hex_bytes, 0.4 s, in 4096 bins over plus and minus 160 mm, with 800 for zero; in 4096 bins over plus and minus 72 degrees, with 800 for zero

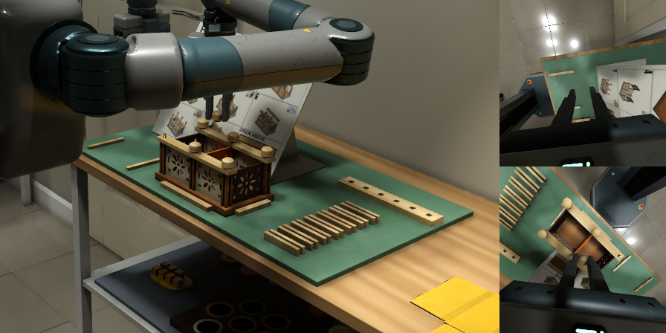R -42 570 1662, 0 100 0, -97 0 23, 24. L -228 582 1900, 0 100 0, 74 0 67, 36. Camera 747, 2 38 92, 100 -5 0

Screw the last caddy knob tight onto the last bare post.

78ABC29068087FD3FDFFF805800801800800800B84
